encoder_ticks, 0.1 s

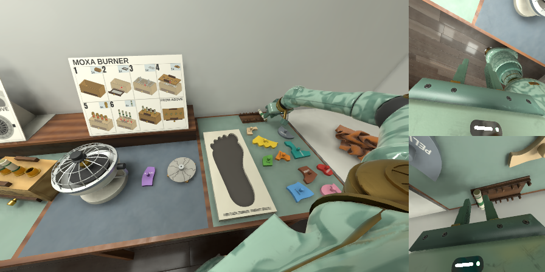R joints 79 85 -89 76 93 -47 -145, 501 -668 53, 48 -22 -85, 42 91 1, 29. L joints 1 118 19 122 147 -100 56, 385 365 260, 0 2 -100, -20 -98 -2, 38. Torso joints 267. Base. Head -32 45. Camera 165 -43 505, 61 -37 -70, -52 -85 0
2952,3018,1037,2918,3105,1519,400,29,2057,3388,2267,3432,3726,913,2686,38,267,0,0,2048,1689,2557

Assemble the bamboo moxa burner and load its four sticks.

2926,2996,1027,2894,3101,1561,385,29,2056,3388,2268,3432,3726,913,2685,38,267,0,0,2048,1690,2557
